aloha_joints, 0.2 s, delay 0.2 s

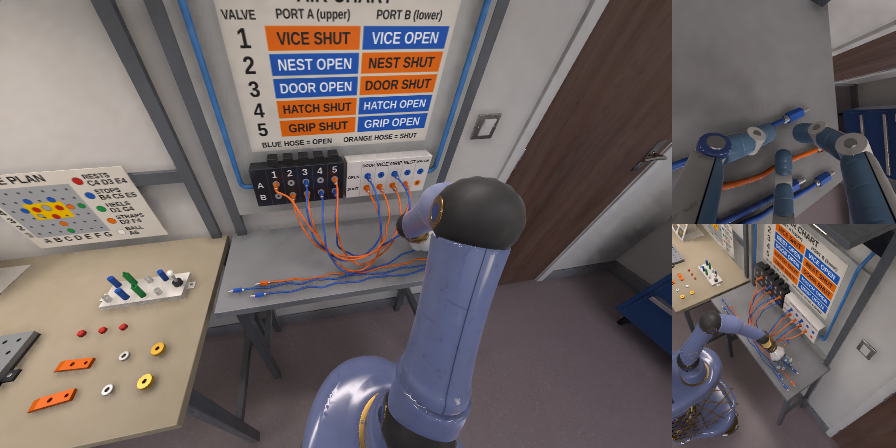R joints 26 21 7 119 -83 28 171, 513 -284 40, 35 -59 -73, -56 -76 35, 21, tips 0 -18 147, 16 9 146, -16 9 147. Torso joints 424. Base. Head -10 41. Camera 23 136 617, 74 -13 -66, -18 -98 0
[0.457, 0.364, 0.119, 2.075, -1.445, 0.490, 2.986, 0.15, 0.000, -0.018, 0.147, 0.016, 0.009, 0.146, -0.016, 0.009, 0.147, 0.424, 0.000, 0.000, 0.000, -0.176, 0.717]

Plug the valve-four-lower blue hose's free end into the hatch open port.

[0.464, 0.425, 0.107, 2.013, -1.451, 0.484, 2.981, 0.14, 0.000, -0.017, 0.147, 0.015, 0.009, 0.146, -0.015, 0.009, 0.147, 0.424, 0.000, 0.000, 0.000, -0.176, 0.717]
